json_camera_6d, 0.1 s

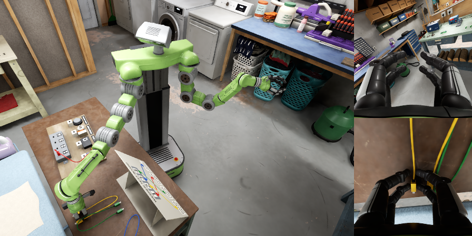R -492 478 983, -12 73 68, 58 61 -55, 9, tips 19 -12 147, 18 13 146, -18 14 147, -18 -12 147. L 662 -196 1209, 98 17 5, -15 95 -28, 29, tips 18 23 147, 18 -23 146, -18 -23 146, -18 23 146. Base. Camera 1078, 6 -70 -71
{"right": {"position": [-0.492, 0.478, 0.983], "rotation": [0.809, -0.325, 0.489, 0.575, 0.606, -0.549], "gripper": 0.009, "thumb": [0.019, -0.012, 0.147], "index": [0.018, 0.013, 0.146], "middle": [-0.018, 0.014, 0.147], "ring": [-0.018, -0.012, 0.147]}, "left": {"position": [0.662, -0.196, 1.209], "rotation": [0.095, -0.263, -0.960, -0.153, 0.949, -0.275], "gripper": 0.029, "thumb": [0.018, 0.023, 0.147], "index": [0.018, -0.023, 0.146], "middle": [-0.018, -0.023, 0.146], "ring": [-0.018, 0.023, 0.146]}, "base": [0.000, 0.000, 0.000]}

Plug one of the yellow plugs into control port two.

{"right": {"position": [-0.492, 0.479, 0.985], "rotation": [0.810, -0.325, 0.488, 0.575, 0.605, -0.551], "gripper": 0.001, "thumb": [0.019, -0.007, 0.147], "index": [0.018, 0.009, 0.146], "middle": [-0.018, 0.015, 0.147], "ring": [-0.018, -0.011, 0.146]}, "left": {"position": [0.662, -0.196, 1.209], "rotation": [0.094, -0.264, -0.960, -0.152, 0.949, -0.275], "gripper": 0.029, "thumb": [0.018, 0.023, 0.147], "index": [0.018, -0.023, 0.146], "middle": [-0.018, -0.023, 0.146], "ring": [-0.018, 0.023, 0.146]}, "base": [0.000, 0.000, 0.000]}
